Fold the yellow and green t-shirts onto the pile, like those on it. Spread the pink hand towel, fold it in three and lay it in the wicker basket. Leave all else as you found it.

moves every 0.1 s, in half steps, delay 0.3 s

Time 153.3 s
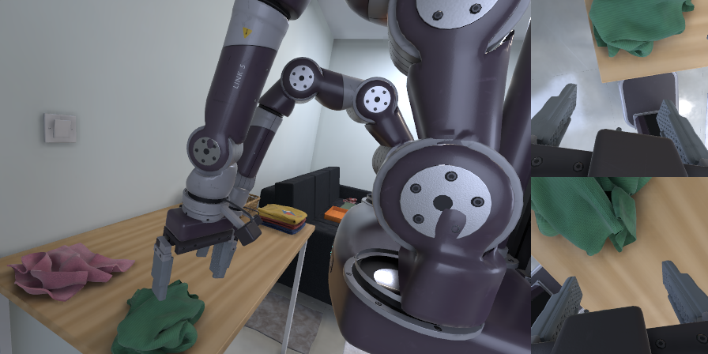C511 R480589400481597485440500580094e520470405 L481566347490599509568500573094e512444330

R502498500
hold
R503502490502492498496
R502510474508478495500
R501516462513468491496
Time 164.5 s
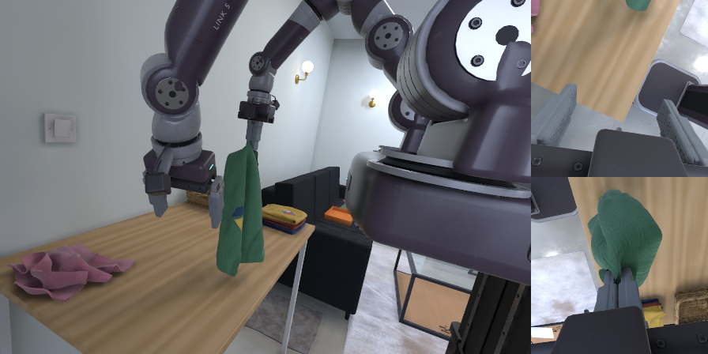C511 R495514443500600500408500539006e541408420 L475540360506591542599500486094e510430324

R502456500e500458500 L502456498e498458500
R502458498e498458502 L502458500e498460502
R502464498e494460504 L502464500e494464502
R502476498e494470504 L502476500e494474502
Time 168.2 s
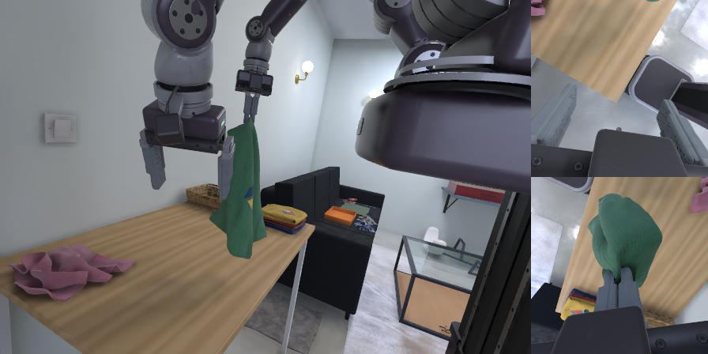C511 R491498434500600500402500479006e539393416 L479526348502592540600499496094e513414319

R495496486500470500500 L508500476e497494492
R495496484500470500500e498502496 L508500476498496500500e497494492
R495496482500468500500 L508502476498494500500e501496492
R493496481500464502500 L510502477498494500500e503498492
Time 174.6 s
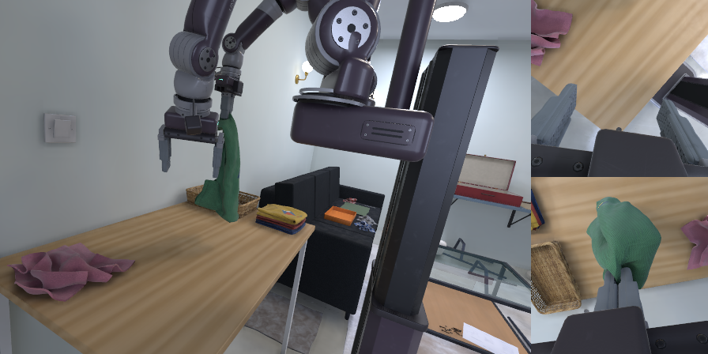C511 R468497478500600500458500409005e519393468 L467528388496594534599500512094e496409370

hold
hold
hold
hold
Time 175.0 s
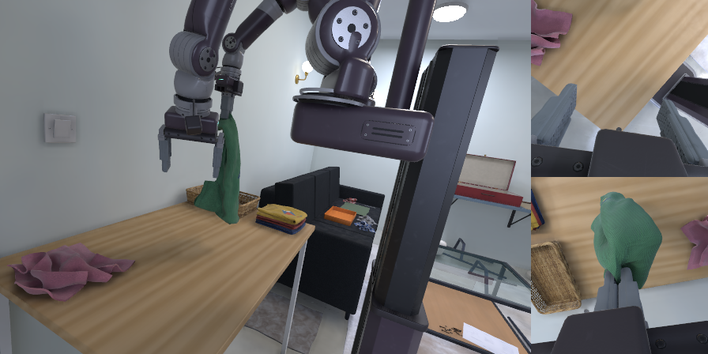C511 R468497478500600500458500409005e519393468 L467528388496594534599500512094e496409370

hold
hold
hold
hold
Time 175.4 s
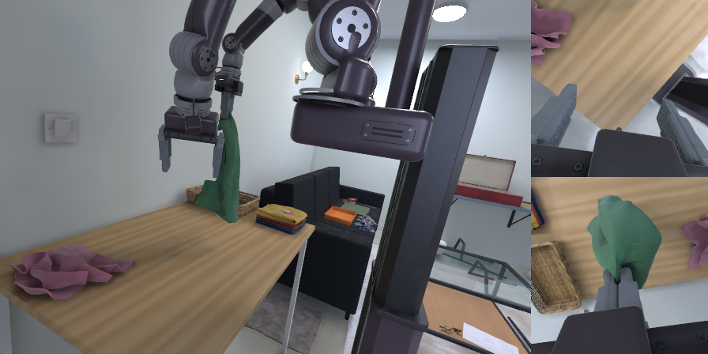C511 R468497478500600500458500409005e519393468 L467528388496594534599500512094e496409370

hold
hold
hold
hold
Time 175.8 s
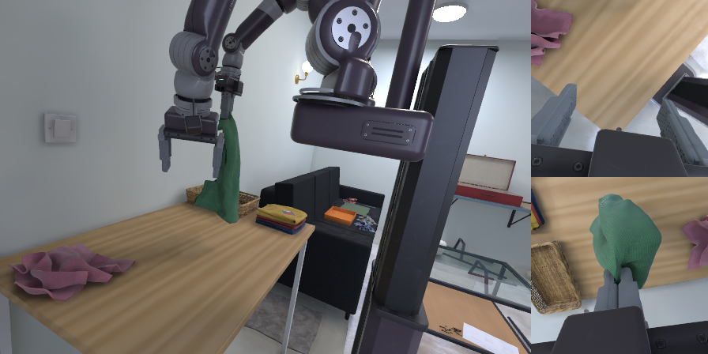C511 R468497478500600500458500409005e519393468 L467528388496594534599500512094e496409370

hold
hold
hold
hold
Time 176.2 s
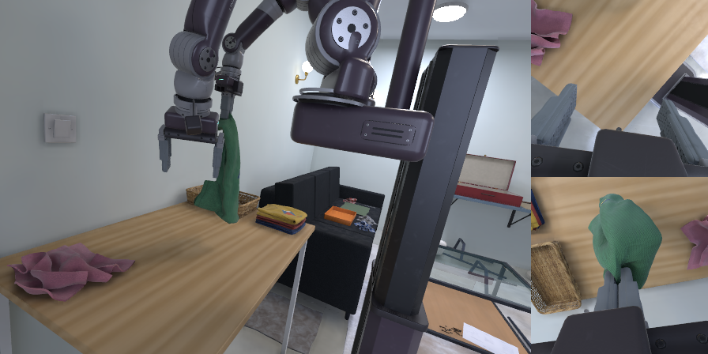C511 R468497478500600500458500409005e519393468 L467528388496594534599500512094e496409370

hold
hold
hold
hold
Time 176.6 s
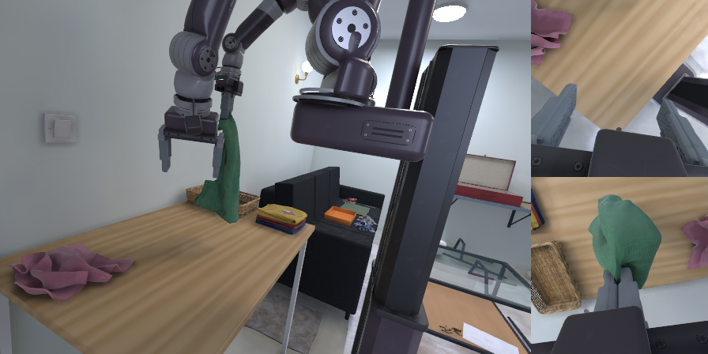C511 R468497478500600500458500409005e519393468 L467528388496594534599500512094e496409370

hold
hold
hold
hold
hold
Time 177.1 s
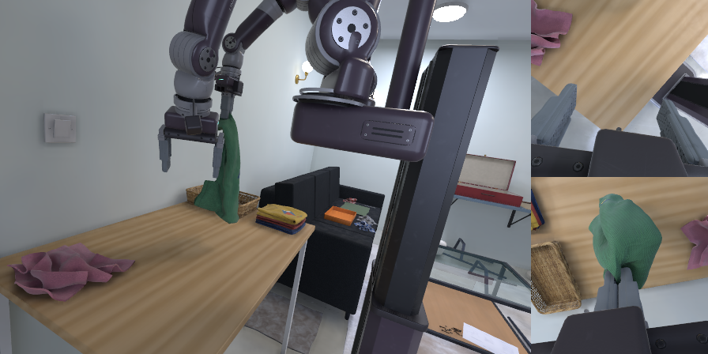C511 R468497478500600500458500409005e519393468 L467528388496594534599500512094e496409370

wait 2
R465504512505500512500
R426510525512500525500
R409518532514502531500
R409524534514502533500
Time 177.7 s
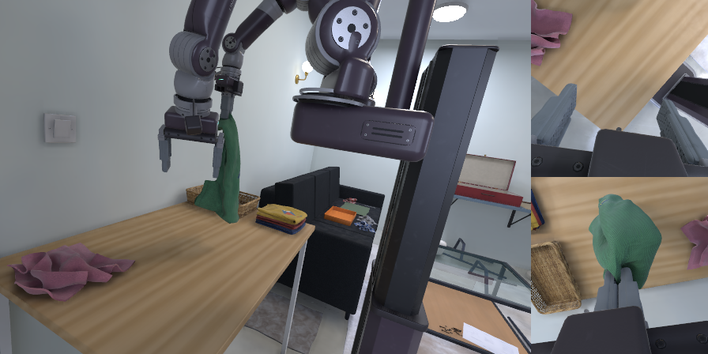C511 R465497479497600501458500409005e518394468 L467528388496594534599500512094e496409370

R415530532514502533500
R424538529512500531500
R438546522510500527500
R457554515508502523500
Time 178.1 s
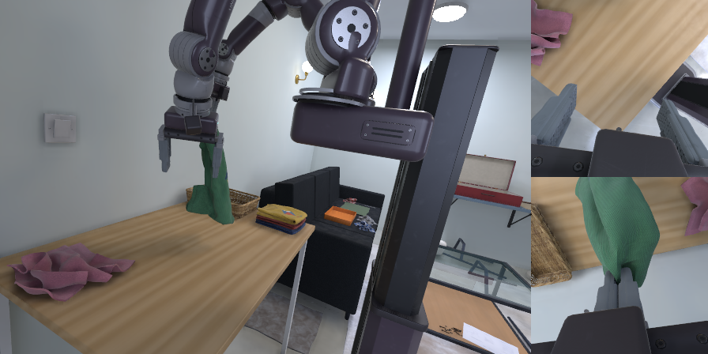C511 R446502486477597510457499410005e511401469 L467528388496594534599500512094e496409370

R486556501507502517500
R517556487
R544548475500500504500
R567540467
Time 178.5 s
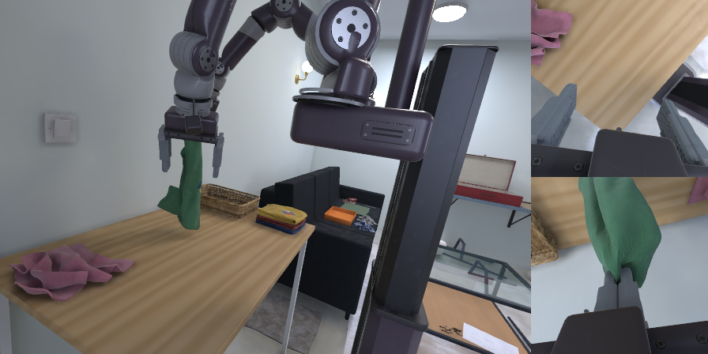C511 R437513489463591516456498410005e504409470 L467528388496594534599500512094e496409370

R585536462498502502500
R595538459
R599546461
R595550465
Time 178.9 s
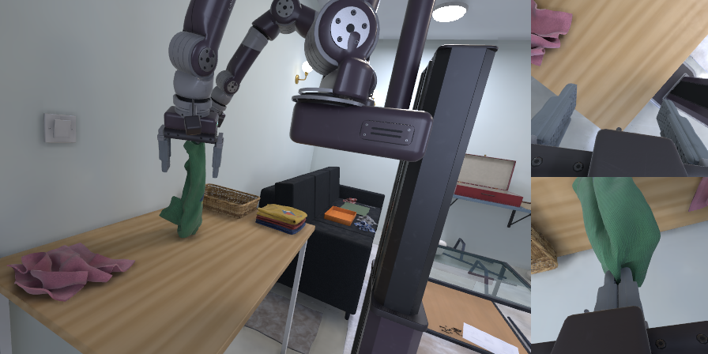C511 R447522483460590517456497410005e511413467 L467528388496594534599500512094e496409370

R589554466498502498500
R583554468e553538482
R572550473498502498500e531528486 Le500500500
R562546478e507516488
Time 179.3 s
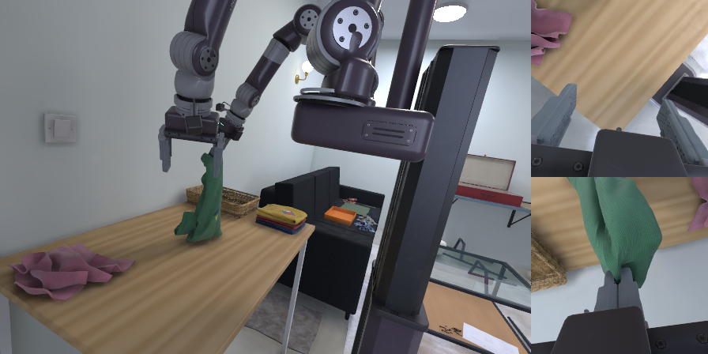C511 R466531475460590517455497411005e527422462 L467528388496594534599500512094e496409370

R556542480500502498500e493512489
R558550476e485518487
R562558474e481528485
R564564473496500496500e475536486
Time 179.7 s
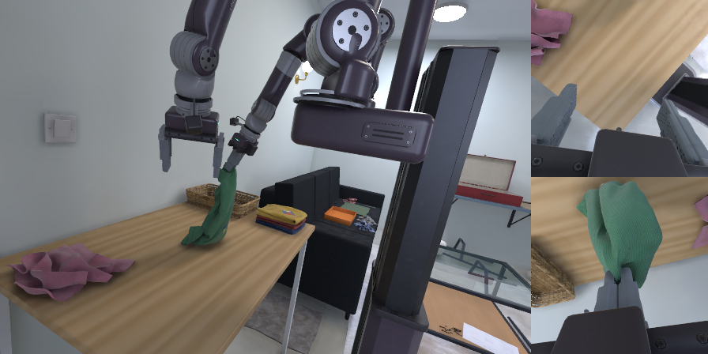C511 R479541470461591517453497412005e531426459 L467528388496594534599500512094e496409370

R562568474493502491500e467542486
R560570476493502489500e459548485
R556572478495502490500e457556483
R552574478495500490500
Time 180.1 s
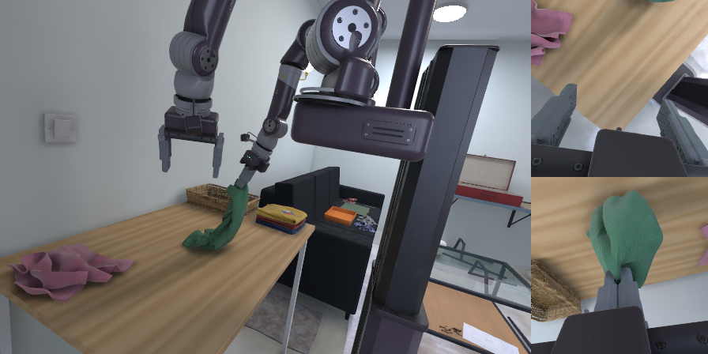C511 R491554465464592516453497412005e525433456 L467528388496594534599500512094e496409370

R550576480495500490500e459568483
R547578481493502489500
R545582483493502489500
R539584485495502490500
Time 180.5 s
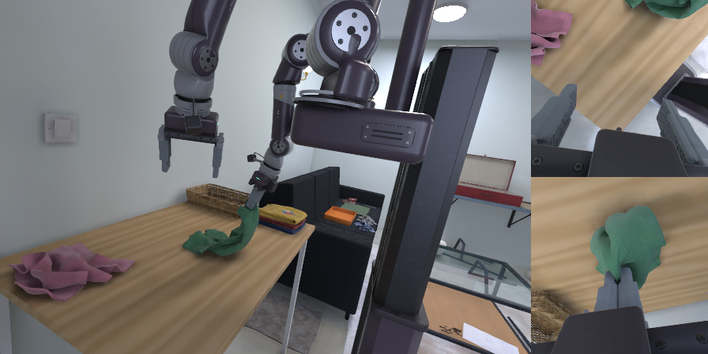C511 R501570460472595513452497413005e517446452 L467528388496594534599500512094e496409370

R535586486495502490500
R531582488495502490500
R525572492495500492500
R516544495496500494500
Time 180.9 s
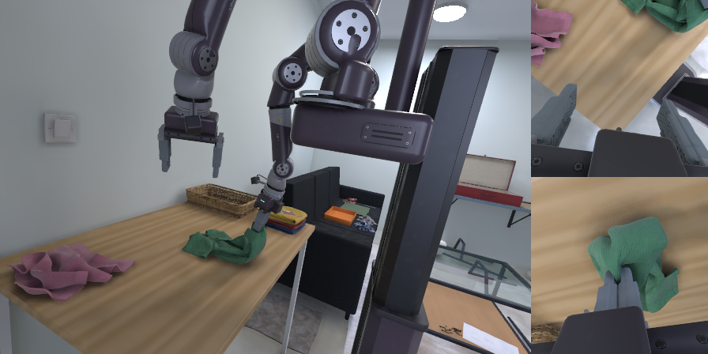C511 R509589457479597509450498414005e515463450 L467528388496594534599500512094e496409370

Re527512508
hold
hold
hold
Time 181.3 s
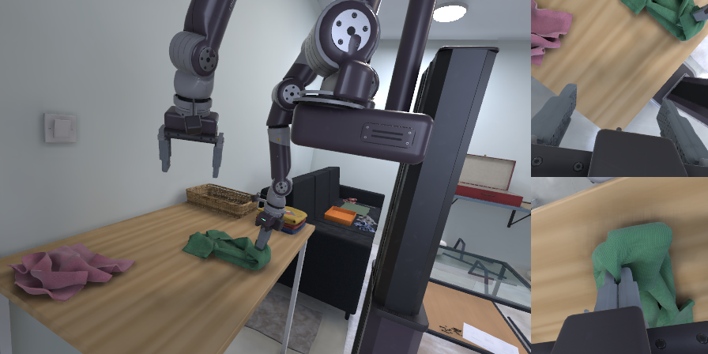C511 R513599456484598507449498414005e518473450 L467528388496594534599500512094e496409370

hold
hold
R500500500
R498500502
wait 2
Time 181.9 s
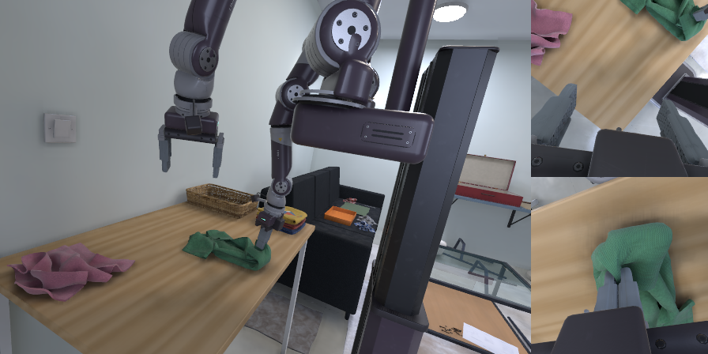C511 R513599456484598507449498414005e519473450 L467528388496594534599500512094e496409370

R502500500
hold
R502498500500500500540 L505510508498504500500
R502496500500500500540 L510530523498508500500
R502492500500500500540 L514546533496512500500
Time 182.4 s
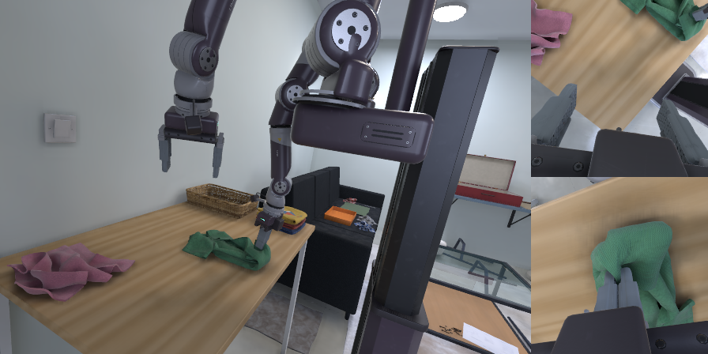C511 R512599456484598507449498414005e519473451 L467528388496594534599500512094e496409370

R502486500498500500540 L515550537496514502500
R502474504498500500540 L515550537496516502500
R499462508500500500518 L517550537496516502500
R497450516e509450515 L517550537494514502500
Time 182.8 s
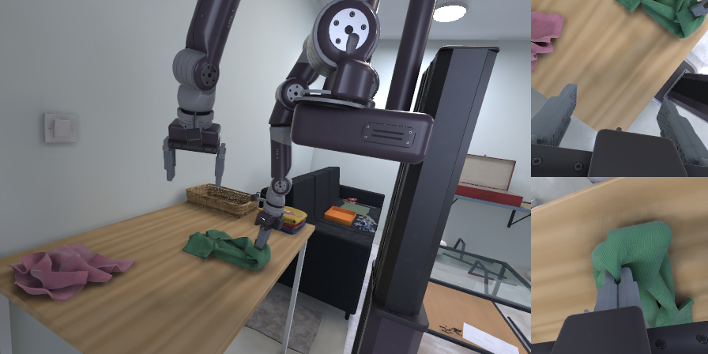C511 R512597456484599507449498414032e519471451 L469536394499595532600500505094e493416374

R496438524e508440523 L515550537496514502500
R500430532502500500500 L515550537496514502500
R503428540504500498500e503460516 L515550537496514500500e485544537
R505444536e500446528 L514540529496510500500e486534531
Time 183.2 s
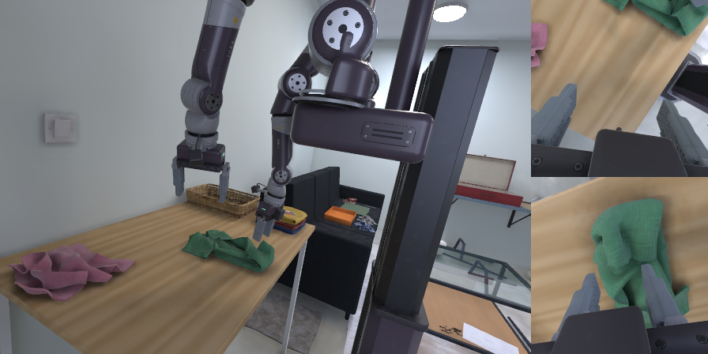C511 R512587458484599507449498414050e520461454 L471547401502596528600500494094e491425381

R505470520
L502502502500502502500
hold
hold
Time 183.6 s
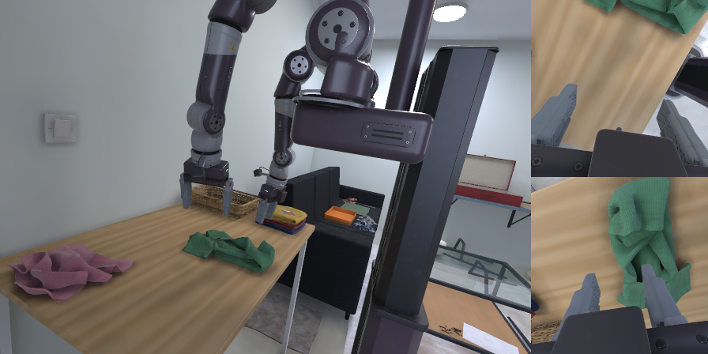C511 R512576465485598508449499414050e521450459 L474555407504597525599499486094e488432387

R502498500
hold
hold
hold
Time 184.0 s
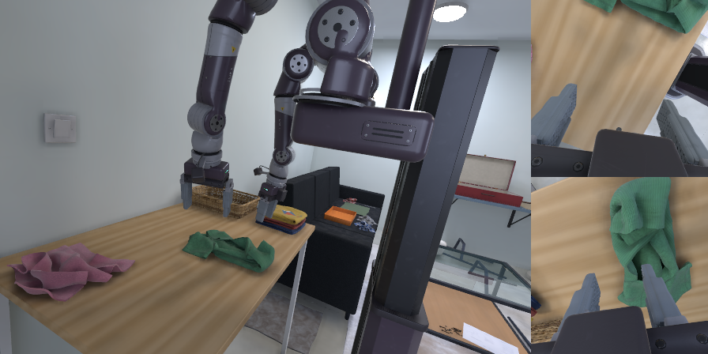C511 R512576465485599509449500414050e520450459 L474556407504597525599500486094e489432386

L502498500
R502498504502502500500
R503498508504506500500
R505498514504508498500
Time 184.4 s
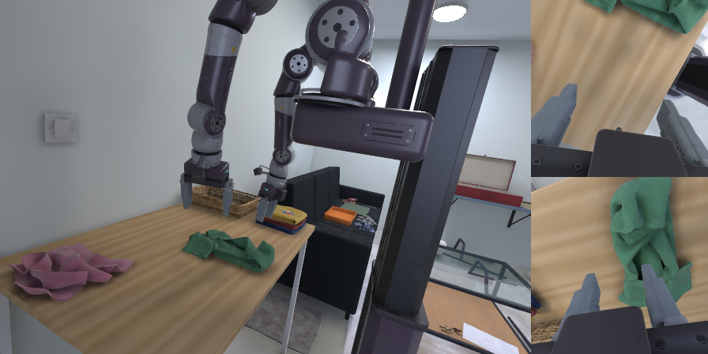C511 R512576465485599509449500414050e520450460 L474556407504597525599500486094e489432386

R507498519506510498500e500500504
R508498523508510497500e504500504
R510498527508512497500e502500506
R514498529508516495500e499500508
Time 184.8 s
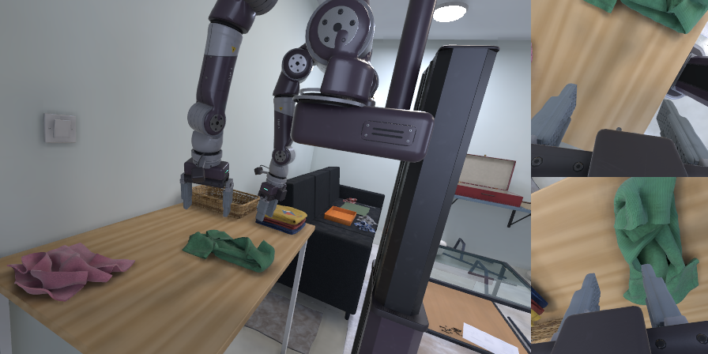C511 R512576468487598512445503417050e520450460 L474556407504597525599500486094e489432386

R518496529509520493500e499500508
R522496530509520491500e499500508
R526496528509522491500e497500508
R530496526509524489500e497500508
